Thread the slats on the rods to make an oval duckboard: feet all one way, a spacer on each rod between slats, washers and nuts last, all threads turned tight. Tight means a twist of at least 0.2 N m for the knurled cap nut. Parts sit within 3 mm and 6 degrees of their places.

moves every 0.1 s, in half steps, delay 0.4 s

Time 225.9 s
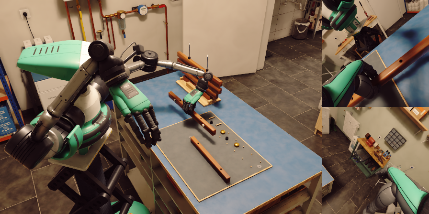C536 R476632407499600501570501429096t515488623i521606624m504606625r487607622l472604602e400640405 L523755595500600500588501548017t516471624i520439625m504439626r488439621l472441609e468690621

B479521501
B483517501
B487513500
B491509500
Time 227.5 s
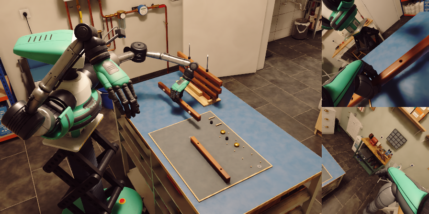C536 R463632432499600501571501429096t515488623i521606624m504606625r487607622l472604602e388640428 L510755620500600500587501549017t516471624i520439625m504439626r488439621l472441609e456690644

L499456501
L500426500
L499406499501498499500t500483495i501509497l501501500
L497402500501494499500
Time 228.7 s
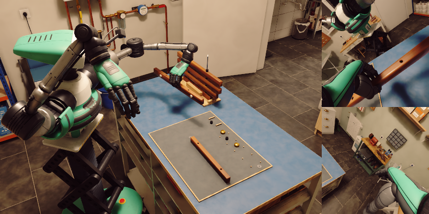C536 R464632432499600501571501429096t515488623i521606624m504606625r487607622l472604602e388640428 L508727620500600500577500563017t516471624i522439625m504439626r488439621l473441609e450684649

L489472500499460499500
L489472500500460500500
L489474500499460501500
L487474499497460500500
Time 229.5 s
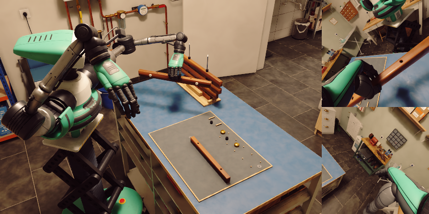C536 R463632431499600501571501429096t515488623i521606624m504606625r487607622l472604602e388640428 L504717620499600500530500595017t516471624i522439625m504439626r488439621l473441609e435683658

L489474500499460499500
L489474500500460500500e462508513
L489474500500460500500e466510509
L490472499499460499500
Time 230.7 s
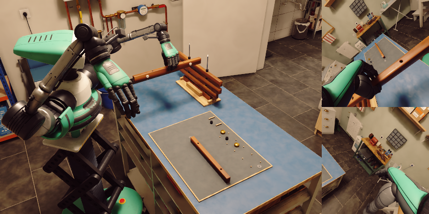C536 R463632432499600501571501429096t515488623i521606624m504606625r487607622l472604602e388640428 L498702620500600500446500584017t516471624i522439625m504439626r488439621l473441609e413684664

L490474499500462500500
L492474500500460500500
L496476504500460500500
L507478516500462500500
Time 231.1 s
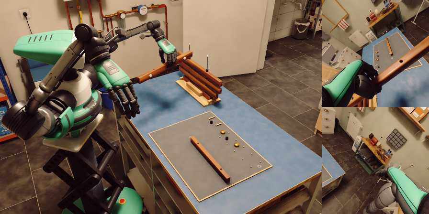C536 R463632432499600501571501429096t515488623i521606624m504606625r487607622l472604602e388640428 L496696620500600500424500565017t516471624i522439625m504439626r488439621l473441609e409684664

L520480525500462500500t501483495i499508498
L536484541500462500500
L550490552500464500500
L566494567500466500500
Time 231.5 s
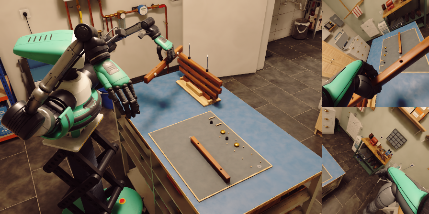C536 R463632431499600501571501429096t515488623i521606624m504606625r487607622l472604602e388640428 L494692621500600500409500541017t516471624i522439625m504439626r488439621l473441609e408684664

L574496576500466500500
L580496581501466499500
L584496583501466499500
L584496583501466499500
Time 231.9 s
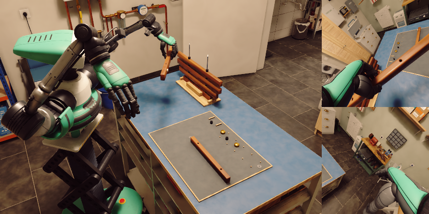C536 R463632431499600501571501429096t515488623i521606624m504606625r487607622l472604602e388640428 L502689630499600500401500516017t517470624i522438626m504439626r488439621l473441609e413682664

L584498583501466499500
L584496583501466499500
L584496583501466499500
L583496581503466497500
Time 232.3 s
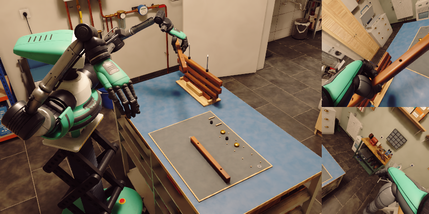C536 R463632432499600501571501429096t515488623i521606624m504606625r487607622l472604602e388640428 L519689647499600499400499491017t517470624i522438626m504439626r488439621l473441609e425681661

Re500500500 L577494576503468497500e577484456
L557494556504476499500
L533494535504486499500
L516496515
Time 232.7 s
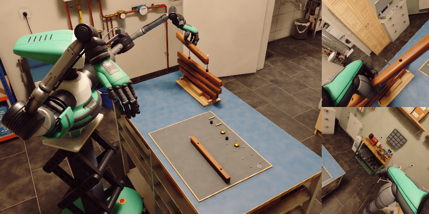C536 R463632432499600501571501429096t515488623i521606624m504606625r487607622l472604602e388640428 L536689664498600498405498467017t517470624i522438626m504439626r488439621l473441609e442680655

L507494507501498499500
hold
hold
L499498499501500499500t499484495i499510497m500507497l499501500
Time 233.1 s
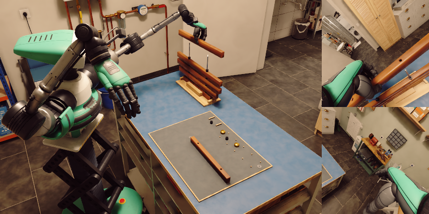C536 R464632431499600501571501429096t515488623i521606624m504606625r487607622l472604602e388640428 L546690674499600499411498454017t517470624i522438626m504439626r488439621l473441609e451677648

hold
hold
hold
Lm500506497l501502500
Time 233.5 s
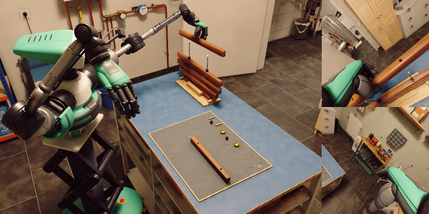C536 R463632432499600501571501429096t515488623i521606624m504606625r487607622l472604602e388640428 L547689675499600499412499453017t517470624i522438626m504439626r488439621l473441609e451677648

hold
L497496500
hold
hold
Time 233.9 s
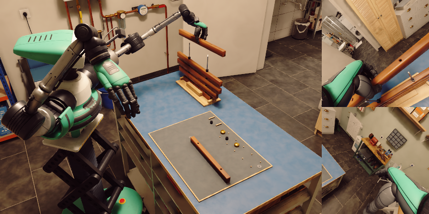C536 R463632432499600501571501429096t515488623i521606624m504606625r487607622l472604602e388640428 L547689675499600499412499453017t516470624i521438626m504439626r488439621l472442609e451677648

hold
L496502499500502500500
L493506496500506500500
L487514493501508501500
L484518490503510500500t498483495r499500500
L487520493503508500500
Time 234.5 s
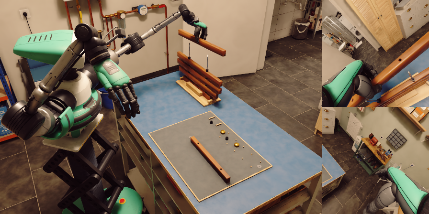C536 R463632432499600501571501429096t515488623i521606624m504606625r487607622l472604602e388640428 L546689675499600499412499453017t517470624i521438626m504439625r488440621l473443610e451677648

L493518496500506500500
L499518499r500502500
L500518500
L500516500
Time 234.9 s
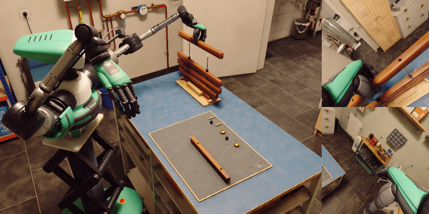C536 R464632432499600501571501429096t515488623i521606624m504606625r487607622l472604602e388640428 L544692674499600501409500458017t516471624i521438626m504439625r488440621l473443610e446680652

L499510499
L499506499
Lr501503499
hold
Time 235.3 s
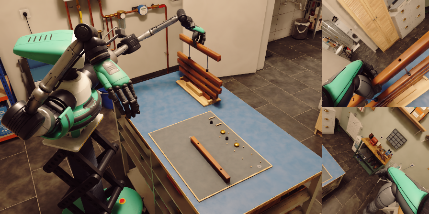C536 R463632432499600501571501429096t515488623i521606624m504606625r487607622l472604602e388640428 L544696674499600501408500460017t516471624i521438626m504439625r487440622l473443609e444681653

hold
L501500499501500501500
L501496499503500503500
L501492499506500503500
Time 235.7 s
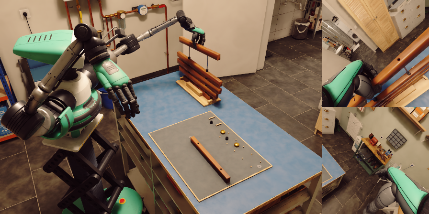C536 R463632431499600501571501429096t515488623i521606624m504606625r487607622l472604602e388640428 L543697674500600501408500460017t515471624i521438626m504439625r488440622l473444609e444681653

L500486497507500504500
L499482496510500504500
L499480496510500504500
L497478497507500504500
L497478497506500503500
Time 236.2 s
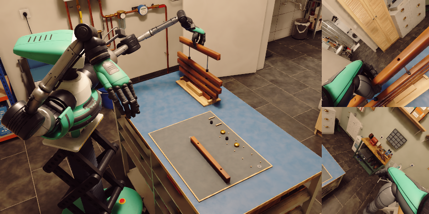C536 R464632432499600501571501429096t515488623i521606624m504606625r487607622l472604602e388640428 L544697674498600503408499460017t515471624i521438626m504439625r488440622l473444609e445680652

L499480499
L499480499
L497486500t501483495i499512496m500505499l500501500
Lt502496499i500504499
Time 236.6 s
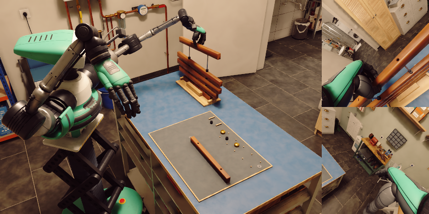C536 R464632432499600501571501429096t515488623i521606624m504606625r487607622l472604602e388640428 L543694674494599509408498460017t515471624i521438626m504439625r488442621l473444609e447680651

L501500501t502497499i500503499m500502500
Lt501508504i500498502m500500502r499502501l500503500
Lt500505504i500500502m500502502r499504501
Li500501501m500503501r500504500
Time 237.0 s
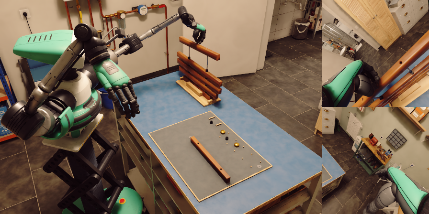C536 R463632431499600501571501429096t515488623i521606624m504606625r487607622l472604602e388640428 L543691673494599510408499460000t514456620i521446623m504445623r488443621l473444609e448679650

Lt500497501i500505500m500504500r500505500
Lt500495500i500504500
Lt501495498i500503499m500502499r500502500
Lt501488495i499507497m500504498
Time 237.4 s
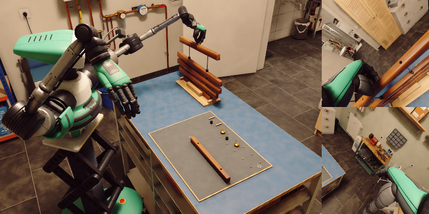C536 R463632431499600501571501429096t515488623i521606624m504606625r487607622l472604602e388640428 L543691673494599510408499460001t515462624i521446625m504446626r487445622l473447609e448679650

Lt502485494i499508496m500504498
Lt501495499i500504499m500501500
Lt501497499i500503499
L499498501499500499500t501500500i500501500m500498501r500498500l499498500
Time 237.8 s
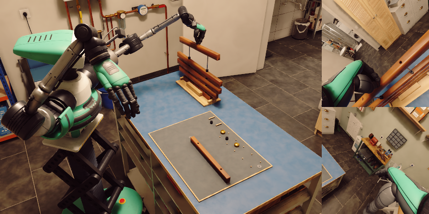C536 R463632431499600501571501429096t515488623i521606624m504606625r487607622l472604602e388640428 L543691673494599510408499460000t515459624i521449626m504450625r487449622l473447609e448679650

L499498501494500497500t500506500i500493500m500492500r500492500l499492500
L497496503489500494500t500512501i500489501m500486502r500489500l500489500
L494494506483498492500i500489500m500488500r500492499
L493494507479498490500r500493500l500493500
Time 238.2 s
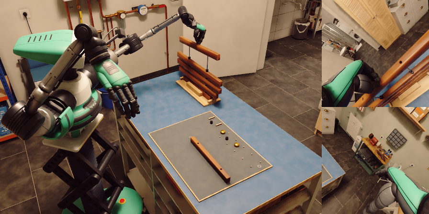C536 R463632431499600501571501429096t515488623i521606624m504606625r487607622l472604602e388640428 L543691674495599510408499460000t515458624i521448626m504450625r487449622l473447609e448679650

L493494507479498490500l500496500
L496494504483500492500
L497496503489500494500t501500500i500501500m500501500r500500501l501500500
Lt500505500i500495500m500495500r500495500l500495500
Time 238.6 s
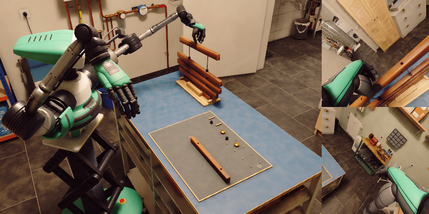C536 R463632431499600501571501429096t515488623i521606624m504606625r487607622l472604602e388640428 L543690674500600499409499459018t515469625i521437626m504437625r487438621l472436609e446679651

Lt500509500i500491500m500491500r500492500l500492500
hold
hold
hold
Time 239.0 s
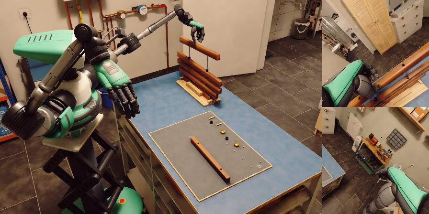C536 R463632432499600501571501429096t515488623i521606624m504606625r487607622l472604602e388640428 L542689674504599490409500459020t515471625i521436626m504436625r487435622l473433609e445679653

Ll500499500
hold
hold
hold
L499504499499500499500
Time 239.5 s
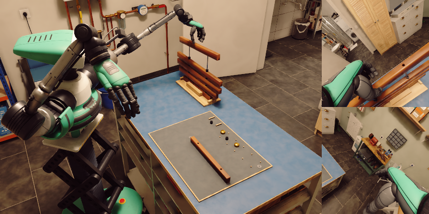C536 R463632431499600501571501429096t515488623i521606624m504606625r487607622l472604602e388640428 L542689674504599490409500459037t515479625i521427626m504427625r487428622l472425609e445679653

L500508497
L500516497
L501524496
L500528497
L500528497
L501522496
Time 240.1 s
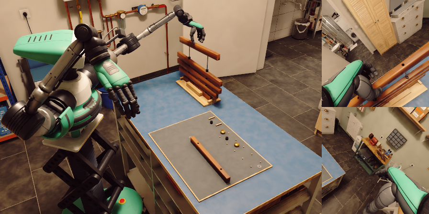C536 R463632431499600501571501429096t515488623i521606624m504606625r487607622l472604602e388640428 L542691674505599489409500459037t515479625i521427626m504427625r487428622l472425609e444680653

L501514499
L500506500
hold
hold
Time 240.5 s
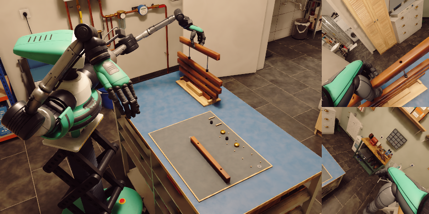C536 R463632431499600501571501429096t515488623i521606624m504606625r487607622l472604602e388640428 L542697673505599490409500459037t515479625i521427626m504427625r487428622l472425609e441681655

Lt500496500i500504500m500503500r500503500l500502500
Lt500494500i500506500m500505500r500505500l500504500
Lt500494500i500506500r500505500l500504500
Lt500494500i500507500m500505500r500505500l500505500
Lt500495500i500506500m500505500r500505500l500505500
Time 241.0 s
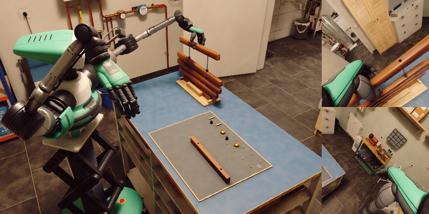C536 R463632431499600501571501429096t515488623i521606624m504606625r487607622l472604602e388640428 L543697673505599490409500459036t515479625i521428626m504427625r487428622l472425609e441681655

Lt500495500i500507500m500505500r500506500l500505500
Lt500500499i500501499m500505500r500506500l500505500
Lt500500499m500505500r500506500l500506500
Lm500503500r500501500l500506500
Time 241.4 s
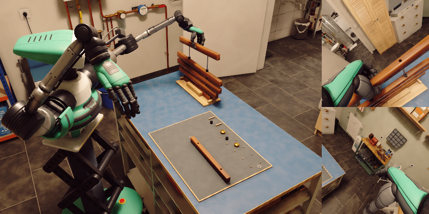C536 R463632431499600501571501429096t515488623i521606624m504606625r487607622l472604602e388640428 L543697673505599490409500459022t515471625i521435626m504433625r487434622l472431609e441681655

Lt501490498i499507499m500500499r500502499l500506500
Lt501483496i499510498m501501499r500502499
Lt502479494i499512497m501503498
Ll501502499
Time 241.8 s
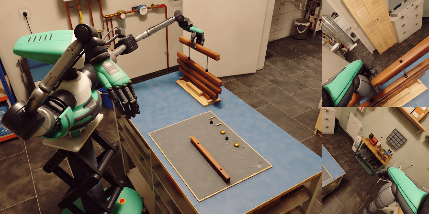C536 R463632431499600501571501429096t515488623i521606624m504606625r487607622l472604602e388640428 L543697673505599490409500459020t515473625i521437625m504439626r487440622l472438609e441681655

Lr501503499
hold
hold
hold
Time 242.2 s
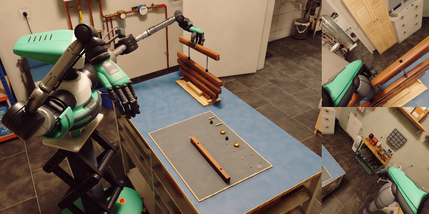C536 R463632431499600501571501429096t515488623i521606624m504606625r487607622l472604602e388640428 L543697673505599489409500459017t515471624i521439626m504438625r488440622l472441609e441681655

L501500501500498500500
L504500501
L504500501499496501500
L504500501
L504500501501496501500
L504502501
L503504500503498503500
hold
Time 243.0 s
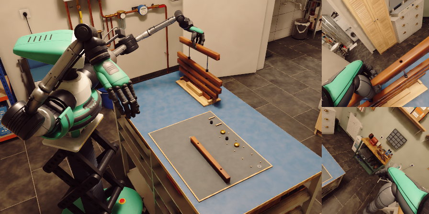C536 R463632432499600501571501429096t515488623i521606624m504606625r487607622l472604602e388640428 L543697674504599489409499458017t515471625i521439626m504438625r488440622l472441609e442681654

L503504500501498501500
L503504500
hold
hold
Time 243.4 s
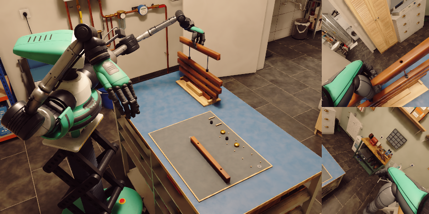C536 R463632431499600501571501429096t515488623i521606624m504606625r487607622l472604602e388640428 L544698674503599490410499457017t515471625i521439626m504439625r488440622l472441609e444681653

hold
L501502501
L501500501500498500500
L501498501499498499500
L501496501499498499500
L500496500499498499500
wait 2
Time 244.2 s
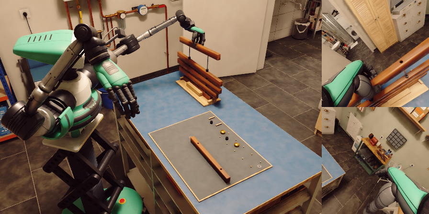C536 R463632431499600501571501429096t515488623i521606624m504606625r487607622l472604602e388640428 L544697674503599490410498456017t515471625i521439626m504439625r488440622l472441609e444681653

hold
hold
L500496500
hold
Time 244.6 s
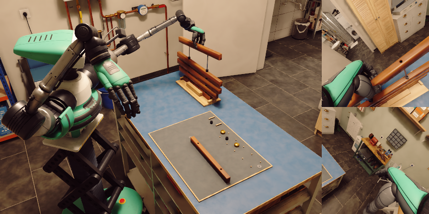C536 R463632432499600501571501429096t515488623i521606624m504606625r487607622l472604602e388640428 L544697674504599489411499455017t515471625i521439626m504439625r488440622l472441609e444681653

L499496499t502481494m499502499l500501500
L497498497501502501500
L497500497504502501500
L499502496506500503500
L500504497507500504500
L500504497507500504500
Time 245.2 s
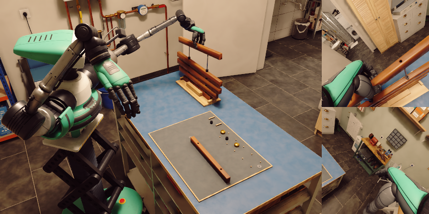C536 R464632432499600501571501429096t515488623i521606624m504606625r487607622l472604602e388640428 L544697674504599489410499455017t515471625i520439626m504438625r488440622l472441609e444681653

L500504497507500504500
L500504497506500503500
hold
L499498499501500501500i500512496m500501500r500503499
